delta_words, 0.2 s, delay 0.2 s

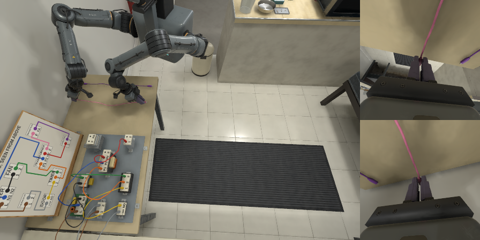R -667 921 603, -49 87 1, -11 -5 -99, 10. L -243 920 579, 43 90 -1, 0 1 100, 10. Base. Camera 986, -1 90 44, 100 1 0

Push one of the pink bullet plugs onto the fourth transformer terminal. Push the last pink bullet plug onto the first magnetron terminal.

R left 4 up 20 near 16 tipnear 12 cw 10 tipright 4 close 10 L left 3 up 29 near 19 tipnear 3 ccw 10 tipleft 7 close 10 B500500500
